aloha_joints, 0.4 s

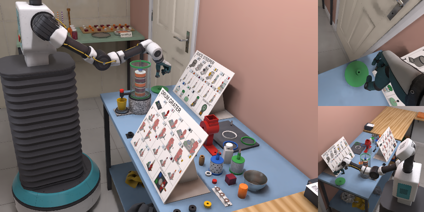R joints 51 -4 58 13 -72 -26, 681 -141 101, 0 0 -100, 88 47 0, 23, tips 16 20 106, 17 71 108, 6 44 73, -10 40 65, -21 39 59. Torso joints 331. Base. Camera -179 -1769 822, 41 79 -45, 89 -45 4
[0.885, -0.074, 1.004, 0.229, -1.262, -0.459, 0.24, 0.016, 0.020, 0.106, 0.017, 0.071, 0.108, 0.006, 0.044, 0.073, -0.010, 0.040, 0.065, -0.021, 0.039, 0.059, 0.331, 0.000, 0.000, 0.000]

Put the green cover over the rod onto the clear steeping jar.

[0.885, -0.079, 0.825, 0.261, -1.087, -0.531, 0.21, 0.017, 0.023, 0.106, 0.017, 0.072, 0.108, 0.006, 0.043, 0.075, -0.010, 0.040, 0.067, -0.021, 0.038, 0.060, 0.331, 0.000, 0.000, 0.000]
